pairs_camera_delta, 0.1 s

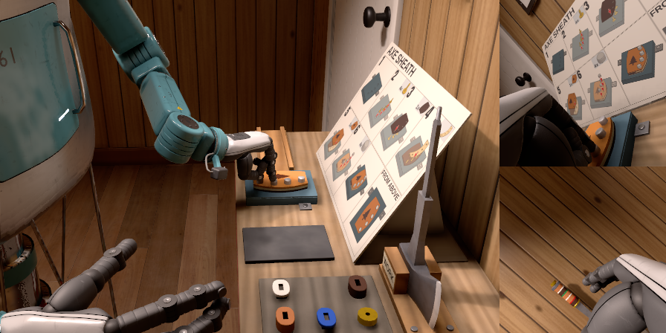R -74 93 480, 65 -42 63, 75 25 -61, 96, tips 15 -12 123, 21 106 124, 4 106 125. L 39 21 1066, 40 69 60, -69 66 -29, 0, tips 21 -44 80, 17 -51 125, 6 -44 74. Base. Camera 552, -1 -89 -45

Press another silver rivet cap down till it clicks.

R: position x=+1 y=-1 z=+1 rotation rx=-0.1 ry=+0.0 rz=+0.1 | L: position x=+2 y=-7 z=+0 rotation rx=-0.1 ry=-0.6 rz=+1.3 thumb thumb_x=+1 thumb_y=-1 thumb_z=+0 index index_x=+1 index_y=+5 index_z=-2 middle middle_x=+0 middle_y=+0 middle_z=+0 | base forward=+0 left=+0 turn_left=+0.0
